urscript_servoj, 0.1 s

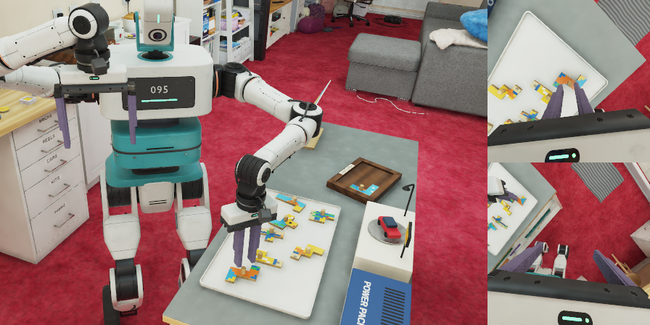R joints 118 34 -78 92 -64 115 -114, 409 -162 347, 0 0 -100, 0 -100 0, 128. L joints 87 28 -90 77 -92 88 -119, 543 157 56, 0 0 -100, 21 -98 0, 28. Torso joints 298. Base. Camera 1351 -137 825, -82 28 -50, 28 96 7
servoj([2.0573, 0.5991, -1.3699, 1.6084, -1.1126, 2.0047, -1.9880]) # right
rq_move(0) # right
servoj([1.5143, 0.4944, -1.5702, 1.3497, -1.6126, 1.5340, -2.0693]) # left
rq_move(200) # left
set_torso([0.298])
set_base([0.000, 0.000, 0.0000])

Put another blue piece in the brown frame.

servoj([1.5110, 0.4866, -1.5727, 1.3452, -1.6203, 1.5268, -2.0694]) # left
